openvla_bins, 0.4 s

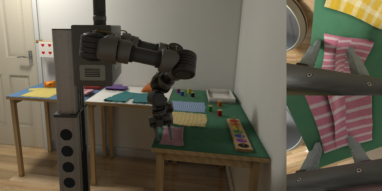R 108 214 1363, 22 95 20, 96 -17 -22, 56. L 135 166 1555, 22 95 20, 96 -17 -23, 56. Base. Camera 1332, 1 -97 -25

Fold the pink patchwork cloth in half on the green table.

135 128 127 134 122 157 130 136 128 126 134 121 156 131 128 128 128
